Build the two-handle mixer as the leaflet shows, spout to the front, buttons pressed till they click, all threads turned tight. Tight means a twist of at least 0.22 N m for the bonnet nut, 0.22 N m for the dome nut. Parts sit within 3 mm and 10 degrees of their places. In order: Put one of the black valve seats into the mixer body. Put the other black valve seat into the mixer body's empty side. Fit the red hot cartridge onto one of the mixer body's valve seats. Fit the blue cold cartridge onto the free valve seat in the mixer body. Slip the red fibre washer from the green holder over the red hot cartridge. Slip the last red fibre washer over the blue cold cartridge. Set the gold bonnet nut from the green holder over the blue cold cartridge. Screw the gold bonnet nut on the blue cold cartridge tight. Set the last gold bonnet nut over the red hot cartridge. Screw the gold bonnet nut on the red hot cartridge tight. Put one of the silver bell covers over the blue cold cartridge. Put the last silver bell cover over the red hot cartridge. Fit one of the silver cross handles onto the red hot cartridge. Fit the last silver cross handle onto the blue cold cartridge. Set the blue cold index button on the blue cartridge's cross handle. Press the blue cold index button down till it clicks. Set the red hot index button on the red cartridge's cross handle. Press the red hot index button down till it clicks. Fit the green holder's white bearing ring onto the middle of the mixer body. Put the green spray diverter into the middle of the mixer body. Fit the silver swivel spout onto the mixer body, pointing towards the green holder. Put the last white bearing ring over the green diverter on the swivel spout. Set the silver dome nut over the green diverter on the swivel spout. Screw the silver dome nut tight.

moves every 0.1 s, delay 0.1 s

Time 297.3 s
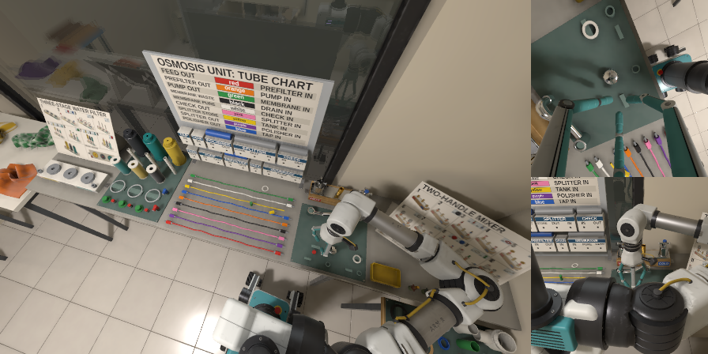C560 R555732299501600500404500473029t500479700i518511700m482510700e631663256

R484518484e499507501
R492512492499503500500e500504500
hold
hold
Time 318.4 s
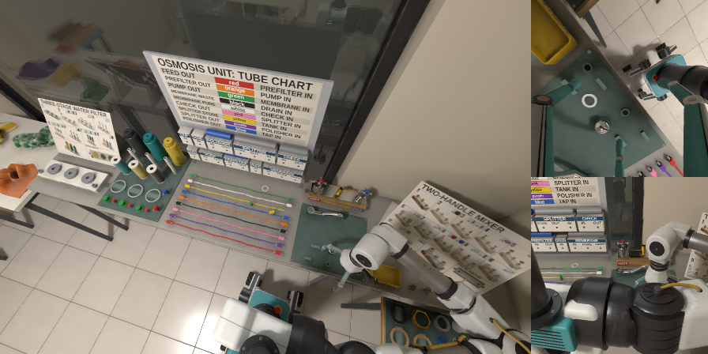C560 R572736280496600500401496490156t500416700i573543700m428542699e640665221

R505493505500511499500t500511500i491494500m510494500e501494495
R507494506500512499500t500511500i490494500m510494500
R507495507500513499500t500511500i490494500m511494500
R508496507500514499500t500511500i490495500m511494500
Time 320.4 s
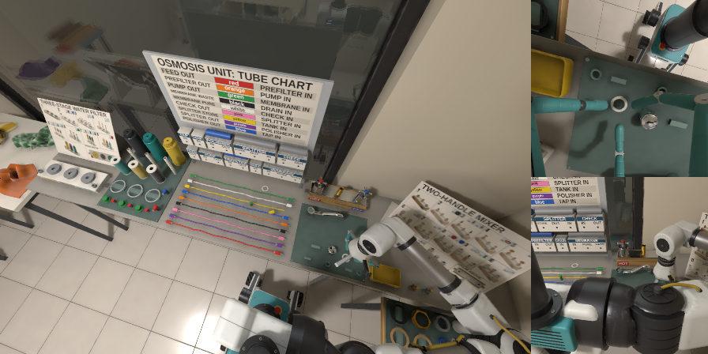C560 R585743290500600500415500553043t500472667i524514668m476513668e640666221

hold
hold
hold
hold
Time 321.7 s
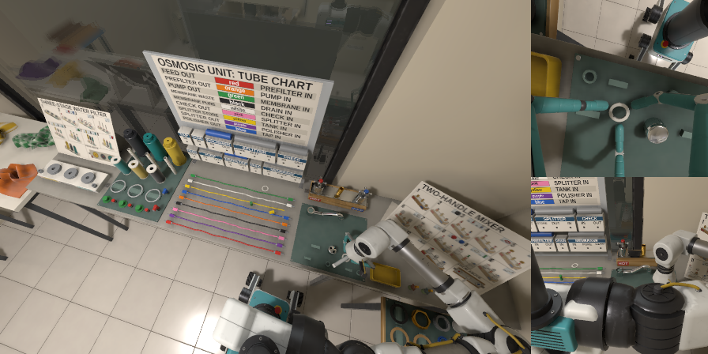C560 R585751290500600500415500553042t500473667i524514668m476513667e640668222

hold
Rt500499501
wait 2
R499500500
Rt500504501i496497500m504498500
hold
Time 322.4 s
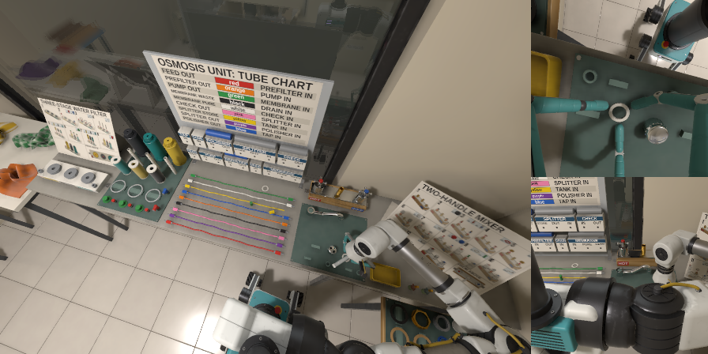C560 R585751290500600500415500553041t500474667i523514667m477513667e640668222

Rt500504501i496497500m504498500
R498500500t500504500i496498500m504498500
Rt500504500i496498500m504498500
Rt500504500i496498500m504498500
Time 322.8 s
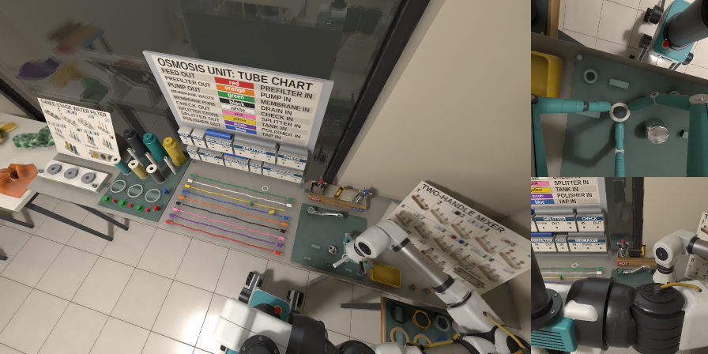C560 R585751290500600500415500553029t500479667i518510668m482510667e640668222

Rt500501500i497499499m502499499
Rt500503498i495498497m505497497
R498502500
R498504499
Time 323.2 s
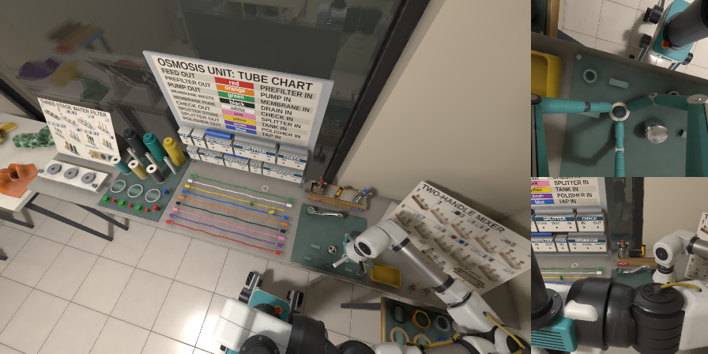C560 R585751290500600500415500552028t500480666i517510667m482510667e640668222

R499507499
R499509499
R499510499
hold
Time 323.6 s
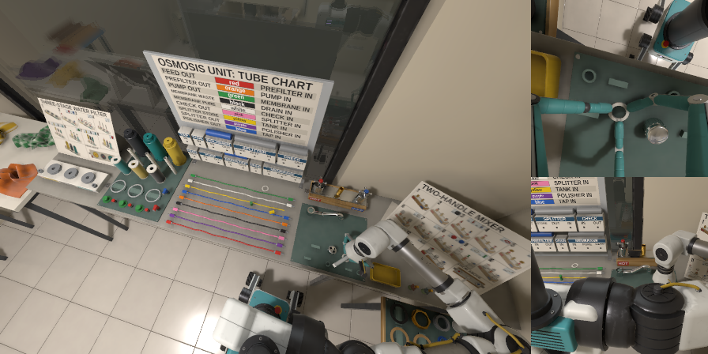C560 R585751291500600500415500552027t500481664i518510665m482510665e640668223

R499507499
R499504499
R499500499
R499497499
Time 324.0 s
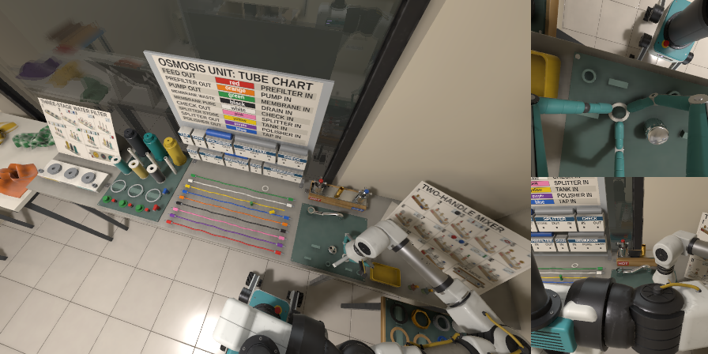C560 R585751291500600500415500552027t500481664i518510665m482510665e640668223

R499493499
R498490499
R498490499
Rt500504498i496497498
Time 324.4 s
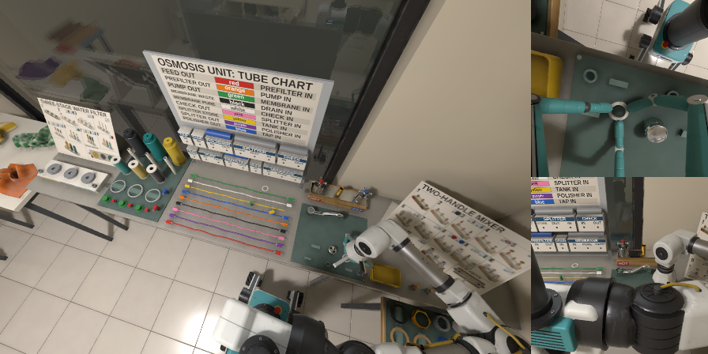C560 R585749290500600500415500552026t500480666i516510666m483509666e640668222

Ri495496498m505498498
Rt500505498m506497498
R499498500t500506497i494495497m506496497
Ri493495497m507496497
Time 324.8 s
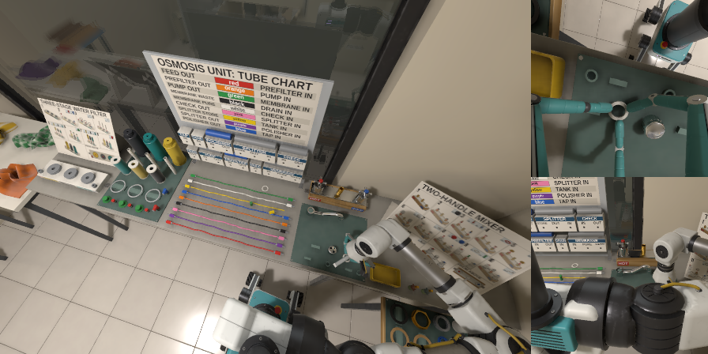C560 R585748290500600500415500553026t500480666i517510666m483509666e640667222

Rt500507496i492494496m508495496
hold
R499494500t500509495i491493495m509495495
R499486500i490493495m510494495
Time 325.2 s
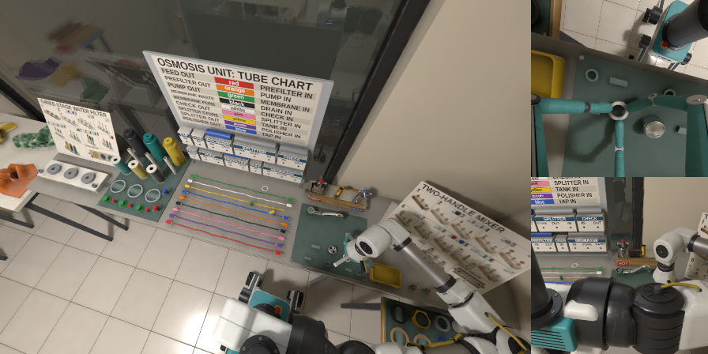C560 R585748290500600500415500552026t500480666i516510666m483509666e640667222

R499478509t500510495i489492494m511494494
R499473523
R499472540
R499472553
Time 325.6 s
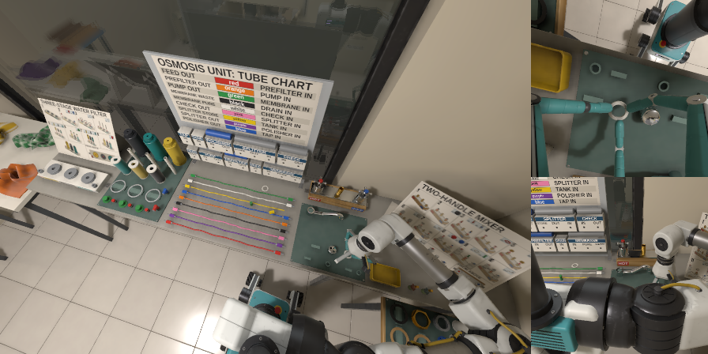C560 R585740298500600500415500553026t500480666i516510666m483509666e639666227

R499473561
R499474564e488493551
R500475565e485491551
R500477565
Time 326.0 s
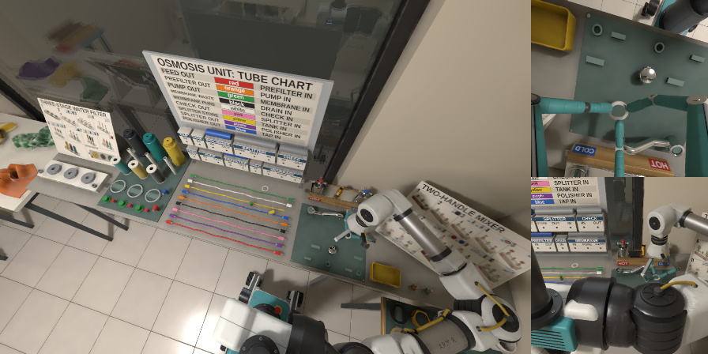C560 R585733316500600499415500552026t500480666i516510666m483509666e636664244

R500478566
R500480567501501499500
R500481567
R499483567
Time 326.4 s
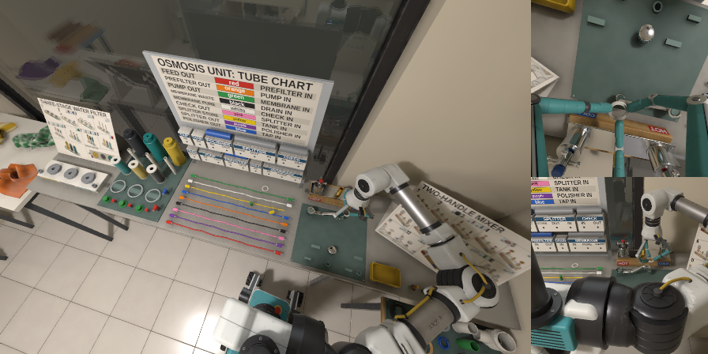C560 R586726341500600499415500553026t500480666i516510666m483509666e629662261

R499485564i490491493m511493494
R499490557
R499496545
R500504529
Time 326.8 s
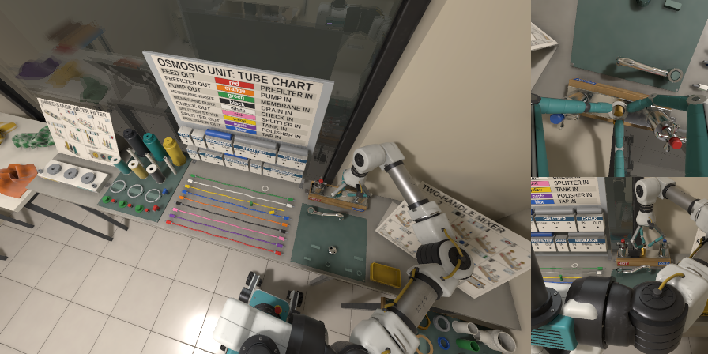C560 R587723358500600499415500553026t500480666i516510666m483509666e619660275

R500507515
hold
hold
hold
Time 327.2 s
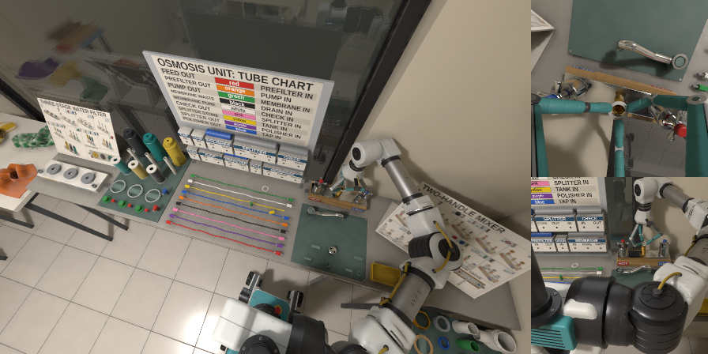C560 R587725361500600500415500553026t500480666i517510666m483509666e617660278

R498499499501500500500
hold
hold
hold
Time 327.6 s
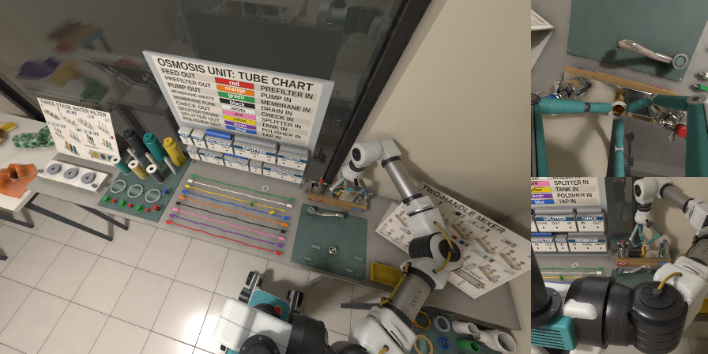C560 R587725361500600500415500553026t500480666i517510666m483509666e618660277

R499500499t500511494i490490494m510492494
R499502500
R499504500
R498504500
R498504499
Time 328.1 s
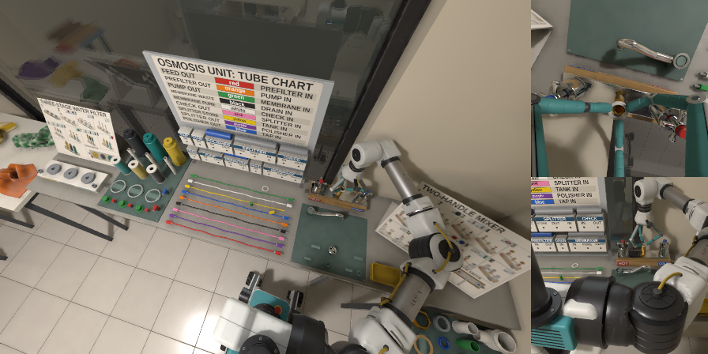C560 R587726361500600500415500553014t500486662i513504664m488505664e617661277

R498503499
R499504499t500505501i492499499m508498499
R499505499t500494508i502505507m497504507
Rt500497507i500503507m500502507
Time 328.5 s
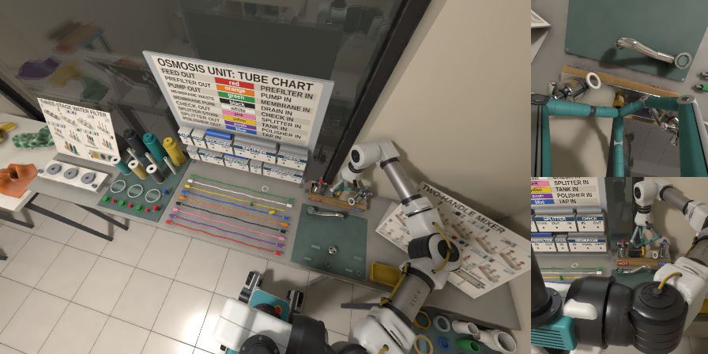C560 R587728361500600500415500553004t500490664i506503665m493503665e617662277

Rt500500504i499501504m501500504
Ri497499502m503499502
R499499500t500503502i496498501m504498501
Rt500504501
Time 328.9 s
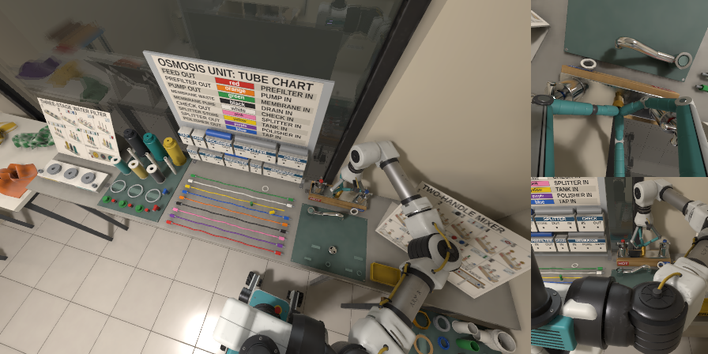C560 R587728362500600501415500553001t500492667i506503667m494502667e618662278

Rt500504500
Rt500502499i497499499m503499499
Rt500506496i492496495m508496495
Rt500510493i487493492m513493492
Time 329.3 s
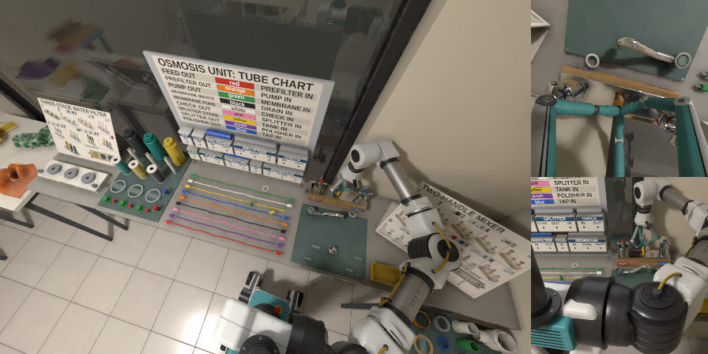C560 R587728362500600500415500553000t500494667i505502667m496502667e618662278

Rt500507495i490495494m510495494
Rt500502499i496499499m504498499
hold
Rt500501500i497499499m503499499
Rt500502498m503499498
Rt500502498
hold
R499500499t500502499
Ri498499499
hold
R499498499m503498499
R499491499500499500500
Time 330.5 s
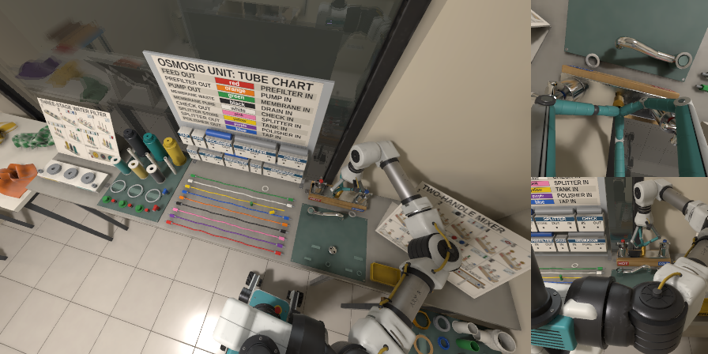C560 R587728361500600500415500553000t500493667i505503667m495502667e618662277

R499485499500497500500
R499484499500495500500
R499488498500493500500
R500493497500491500500
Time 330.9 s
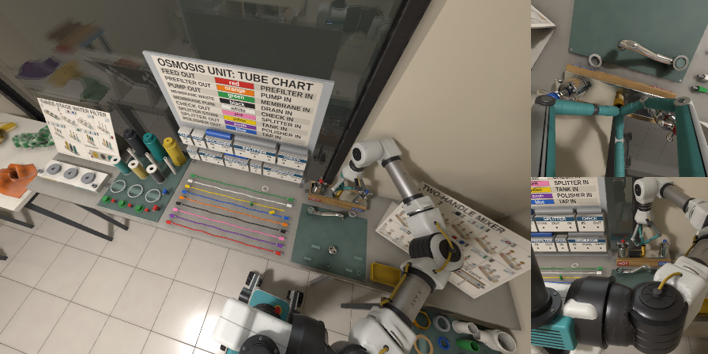C560 R587724361500600500412500548000t500493667i505503667m495502668e618660277

R501495495500488501500
R502496493500485501500
R502496491499482501500
R503498488499479501500
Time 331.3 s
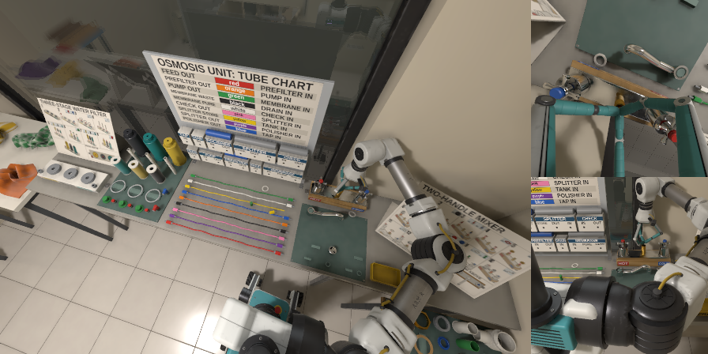C560 R588723359499600500406499535000t500493667i505503667m495502668e619660276

R504498486499477501500
R505499485499476501500
R505500484499475501500t500503499
R505501483499475501500
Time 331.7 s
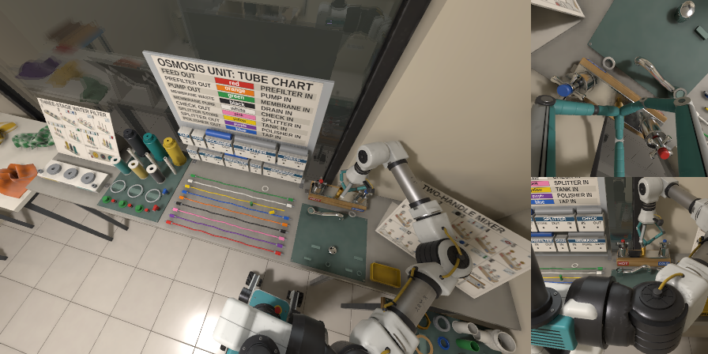C560 R590723355498600499400498510000t500494667i505503667m495502668e621660272

R505502482500475501500
R505502481500475501500
R505502480499476501500
R505503480499476501500
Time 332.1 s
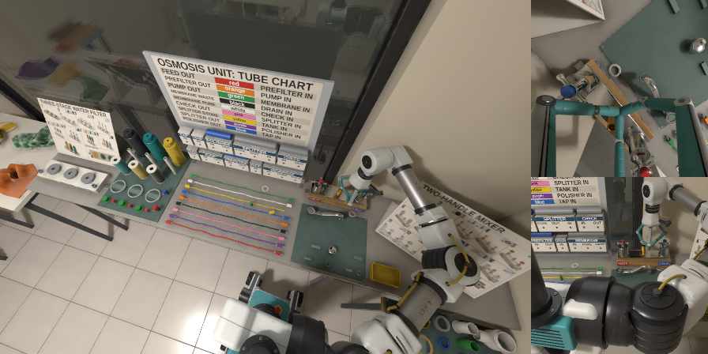C560 R592724348497600497402497478000t500494667i505503667m495502668e625661268

R505503480499476501500
R505504480499475501500
R505504479499475501500
R504504479499475501500
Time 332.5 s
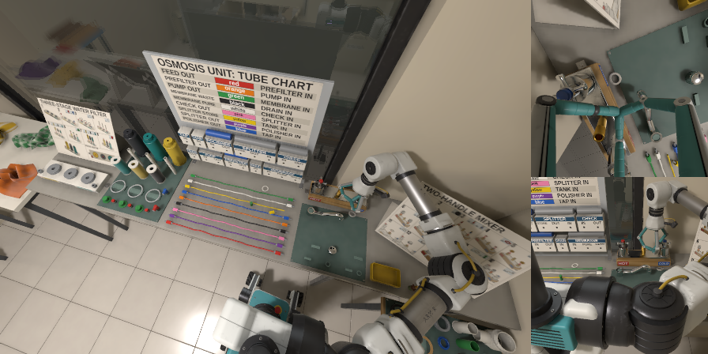C560 R593725342497600496411495455000t500494667i505503667m495502668e628662263

R504504479499476501500
R504504480499476501500
R505505480499476501500t500501500i498499500m502499499
R505505481499475501500t500493510i506504511m494504510
